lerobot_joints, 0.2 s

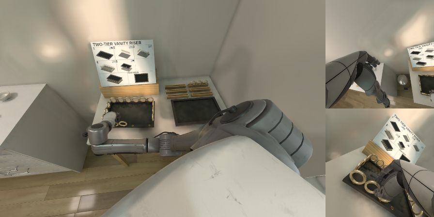R joints 25 -1 -48 80 -35 -95 85, 616 -41 961, 20 -18 -96, 79 -56 27, 17, tips 16 33 134, 25 67 135, 6 67 135, -11 68 131. L joints 126 50 -71 72 93 -98 51, 666 134 1705, 0 0 -100, -100 0 0, 104, tips 9 10 133, 25 -112 135, 6 -113 135, -11 -113 131. Torso joints 932. Base. Head -38 52. Camera 115 -45 1623, 48 -37 -79, -61 -79 0
{"right_j1.pos": 24.9, "right_j2.pos": -0.9, "right_j3.pos": -48.0, "right_j4.pos": 79.5, "right_j5.pos": -35.0, "right_j6.pos": -94.5, "right_j7.pos": 85.0, "right_grip.pos": 17, "right_thumb_x.pos": 15.7, "right_thumb_y.pos": 33.5, "right_thumb_z.pos": 134.2, "right_index_x.pos": 25.2, "right_index_y.pos": 67.0, "right_index_z.pos": 135.4, "right_middle_x.pos": 6.3, "right_middle_y.pos": 67.3, "right_middle_z.pos": 135.1, "right_ring_x.pos": -11.1, "right_ring_y.pos": 67.6, "right_ring_z.pos": 131.4, "left_j1.pos": 126.2, "left_j2.pos": 49.8, "left_j3.pos": -71.0, "left_j4.pos": 71.9, "left_j5.pos": 93.2, "left_j6.pos": -97.8, "left_j7.pos": 50.7, "left_grip.pos": 100, "left_thumb_x.pos": 8.8, "left_thumb_y.pos": 10.0, "left_thumb_z.pos": 133.1, "left_index_x.pos": 24.9, "left_index_y.pos": -112.5, "left_index_z.pos": 134.8, "left_middle_x.pos": 6.5, "left_middle_y.pos": -112.6, "left_middle_z.pos": 135.3, "left_ring_x.pos": -11.3, "left_ring_y.pos": -113.3, "left_ring_z.pos": 131.3, "t1.pos": 931.7, "forward.pos": 0.0, "left.pos": 0.0, "turn_left.pos": 0.0, "pan.pos": -37.6, "tilt.pos": 52.4}

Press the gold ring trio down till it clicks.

{"right_j1.pos": 27.0, "right_j2.pos": -1.2, "right_j3.pos": -48.8, "right_j4.pos": 79.7, "right_j5.pos": -33.4, "right_j6.pos": -96.6, "right_j7.pos": 85.0, "right_grip.pos": 17, "right_thumb_x.pos": 15.4, "right_thumb_y.pos": 33.3, "right_thumb_z.pos": 134.1, "right_index_x.pos": 25.2, "right_index_y.pos": 66.7, "right_index_z.pos": 135.4, "right_middle_x.pos": 6.3, "right_middle_y.pos": 66.9, "right_middle_z.pos": 135.1, "right_ring_x.pos": -11.0, "right_ring_y.pos": 67.6, "right_ring_z.pos": 131.4, "left_j1.pos": 126.2, "left_j2.pos": 49.8, "left_j3.pos": -71.0, "left_j4.pos": 72.0, "left_j5.pos": 93.3, "left_j6.pos": -97.8, "left_j7.pos": 50.8, "left_grip.pos": 100, "left_thumb_x.pos": 8.8, "left_thumb_y.pos": 10.0, "left_thumb_z.pos": 133.1, "left_index_x.pos": 24.9, "left_index_y.pos": -112.5, "left_index_z.pos": 134.8, "left_middle_x.pos": 6.5, "left_middle_y.pos": -112.6, "left_middle_z.pos": 135.3, "left_ring_x.pos": -11.3, "left_ring_y.pos": -113.3, "left_ring_z.pos": 131.3, "t1.pos": 931.6, "forward.pos": 0.0, "left.pos": 0.0, "turn_left.pos": 0.0, "pan.pos": -37.6, "tilt.pos": 52.4}
